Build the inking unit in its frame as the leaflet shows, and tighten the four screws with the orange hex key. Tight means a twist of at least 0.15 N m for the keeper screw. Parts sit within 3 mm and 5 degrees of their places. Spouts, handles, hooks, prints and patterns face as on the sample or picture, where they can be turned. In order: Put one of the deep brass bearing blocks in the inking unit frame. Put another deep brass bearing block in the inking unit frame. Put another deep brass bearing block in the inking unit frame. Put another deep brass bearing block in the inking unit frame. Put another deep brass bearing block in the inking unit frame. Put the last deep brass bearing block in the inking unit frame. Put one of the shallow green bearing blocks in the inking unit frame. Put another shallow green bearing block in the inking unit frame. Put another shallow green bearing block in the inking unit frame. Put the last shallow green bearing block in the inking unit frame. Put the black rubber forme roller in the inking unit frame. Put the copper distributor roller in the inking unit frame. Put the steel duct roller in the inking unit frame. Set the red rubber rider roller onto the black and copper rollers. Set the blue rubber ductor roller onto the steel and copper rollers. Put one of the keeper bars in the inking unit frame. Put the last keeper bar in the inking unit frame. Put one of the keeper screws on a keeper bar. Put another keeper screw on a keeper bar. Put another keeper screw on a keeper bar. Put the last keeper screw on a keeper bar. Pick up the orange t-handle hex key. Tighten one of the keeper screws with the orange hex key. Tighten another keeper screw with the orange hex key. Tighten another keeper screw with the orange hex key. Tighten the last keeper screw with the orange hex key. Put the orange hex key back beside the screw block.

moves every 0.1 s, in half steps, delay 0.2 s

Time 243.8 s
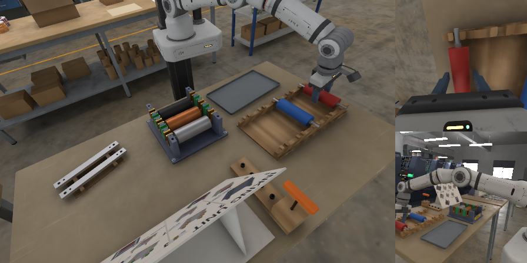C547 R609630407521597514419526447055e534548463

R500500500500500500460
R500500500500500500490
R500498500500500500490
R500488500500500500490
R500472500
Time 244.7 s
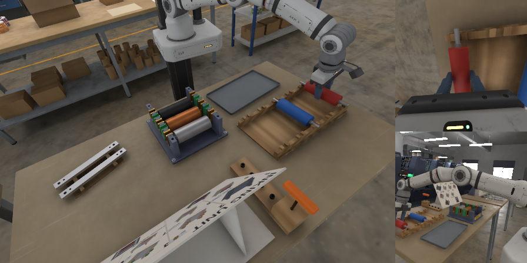C547 R609624407521597514420525446041e533544464

R471406496493472501500
R445422494493472501500
R420452490491472500500
R401480487491472500500
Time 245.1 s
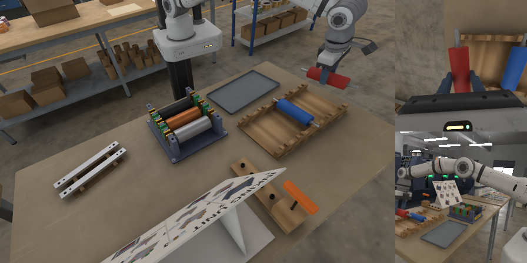C547 R605606406519597513430523432041e529531466

R394494488493472501500
R394496488495472502500
R394496488495472502500
R395498486492472503500
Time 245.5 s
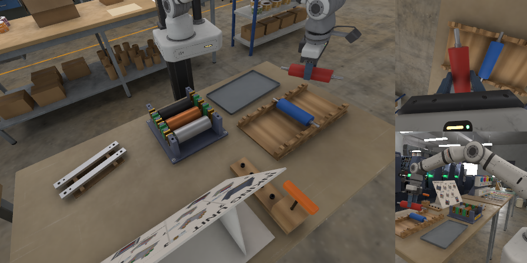C547 R583602404517598510446518417041e517514467

R393498485492472503500
R394496488495472502500
R394496488495472502500
R395496486495470502500
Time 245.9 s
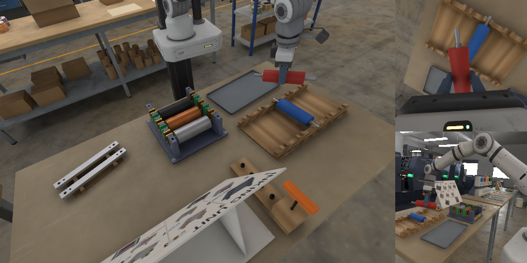C547 R560602400513599508465512407041e505505468

R395496486494470503500
R395496486494472503500
R394498488495472502500
R394496488496472503500
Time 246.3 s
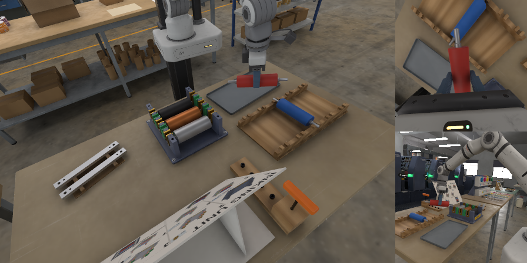C547 R537602397510599506487508401041e495499468

R395496486495472504500
R395496486495470504500
R394498488496470503500
R395498486496472503500
